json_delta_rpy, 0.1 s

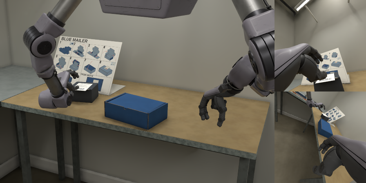R 120 -190 957, 0 0 -100, 34 94 0, 52, tips 15 14 124, 24 81 125, 5 80 126, -11 40 66, -27 38 59. L 191 546 930, 91 15 -40, -31 -42 -86, 35, tips 15 -22 125, 23 -72 125, 5 -72 126, -11 -40 66, -27 -38 59. Base. Camera -893 -633 1415, 76 57 -32, 60 -80 1

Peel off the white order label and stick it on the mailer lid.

{"left": {"position": {"x": 1.3, "y": 1.6, "z": -6.0}, "grip": 0.30, "thumb": {"thumb_x": 0.0, "thumb_y": -2.4, "thumb_z": 0.0}, "index": {"index_x": -0.5, "index_y": 3.2, "index_z": -0.2}, "middle": {"middle_x": 0.0, "middle_y": 2.5, "middle_z": 0.0}}}
